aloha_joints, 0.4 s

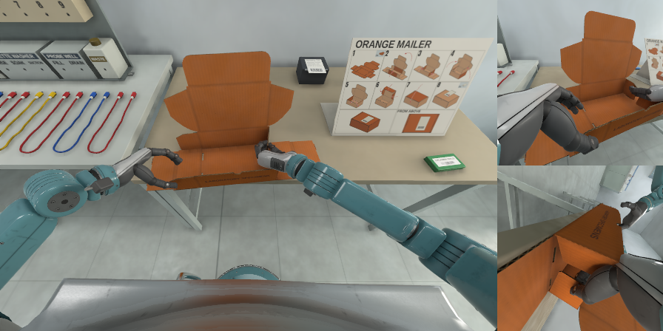R joints 33 35 -55 115 4 -30 -41, 527 -53 54, 93 4 -36, -5 100 -1, 0, tips 16 40 123, 21 51 125, 6 51 124. L joints -11 49 4 135 56 -46 48, 405 208 83, 8 -70 -71, -100 -7 -5, 60, tips 15 -9 124, 21 -84 125, 4 -84 125. Torso joints 259. Base. Head 1 57. Camera 156 1 500, 55 1 -84, 2 -100 0
[-0.189, 0.863, 0.066, 2.353, 0.984, -0.796, 0.832, 0.63, 0.015, -0.009, 0.124, 0.021, -0.084, 0.125, 0.004, -0.084, 0.125, 0.569, 0.613, -0.955, 2.006, 0.074, -0.517, -0.717, 0.00, 0.016, 0.040, 0.123, 0.021, 0.051, 0.125, 0.006, 0.051, 0.124, 0.259, 0.000, 0.000, 0.000, 0.017, 0.991]

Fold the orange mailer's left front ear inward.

[-0.041, 0.831, -0.073, 2.178, 1.006, -0.753, 0.743, 0.63, 0.015, -0.009, 0.124, 0.021, -0.084, 0.125, 0.004, -0.084, 0.126, 0.517, 0.591, -0.929, 1.974, -0.002, -0.460, -0.718, 0.00, 0.021, 0.076, 0.102, 0.019, 0.027, 0.111, 0.005, 0.040, 0.117, 0.258, 0.000, 0.000, 0.000, 0.017, 0.991]
